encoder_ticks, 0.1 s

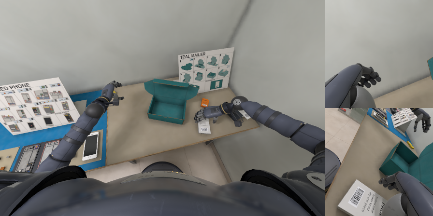R joints 37 62 -64 94 103 -54 -74, 431 -268 871, 0 1 -100, 7 100 1, 96, tips 15 -10 123, 21 104 125, 4 104 125, -12 104 122, -28 103 103. L joints -2 38 -12 113 3 -33 58, 567 266 993, 57 -28 -77, -82 -22 -53, 62, tips 15 -8 124, 21 -85 126, 4 -85 125, -13 -86 122, -27 -88 110. Torso joints 810. Base. Head 1 57. Camera 120 1 1508, 54 1 -84, 2 -100 0
2471,2749,1322,3113,3220,1438,1209,96,15,-10,123,21,104,125,4,104,125,-12,104,122,-28,103,103,2030,2481,1908,3338,2082,1677,2703,62,15,-8,124,21,-85,126,4,-85,125,-13,-86,122,-27,-88,110,810,0,0,2048,2060,2700

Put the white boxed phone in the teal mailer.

2467,2731,1296,3078,3228,1463,1177,96,15,-10,123,21,104,125,4,104,125,-12,104,122,-28,103,104,2031,2482,1908,3340,2083,1675,2703,62,15,-8,124,21,-85,126,4,-85,125,-13,-86,122,-27,-88,110,809,0,0,2048,2058,2699
